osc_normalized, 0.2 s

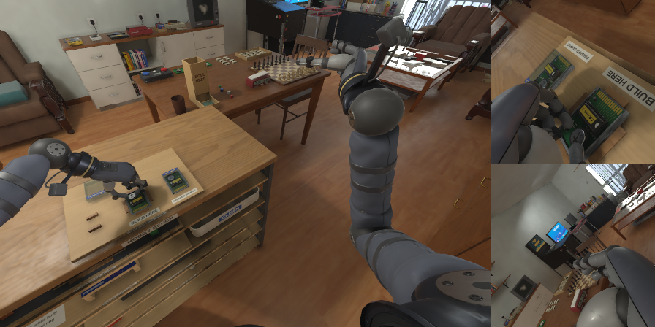R 553 -337 389, 95 32 -1, 32 -94 10, 96, tips 15 -12 123, 21 106 124, 4 106 125, -13 107 122, -28 104 102. L 594 195 24, 0 0 -100, -9 100 0, 10, tips 18 -29 107, 18 -65 108, 6 -44 72, -10 -40 64, -22 -40 57. Base. Camera 128 -25 530, 68 -22 -70, -30 -95 0

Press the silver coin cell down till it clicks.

[0.000, 0.000, 0.000, 0.000, 0.000, 0.000, -1.00, 0.000, 0.000, 0.000, 0.000, 0.000, 0.000, 0.000, 0.000, 0.000, 0.000, 0.000, 0.000, 0.000, 0.000, 0.000, 0.000, 0.000, 0.000, 0.000, 0.000, 0.000, 0.83, 0.000, -0.018, 0.000, 0.004, 0.015, 0.000, 0.000, 0.000, 0.000, 0.000, 0.003, 0.009, 0.000, 0.001, 0.012, 0.000, 0.000, 0.000]
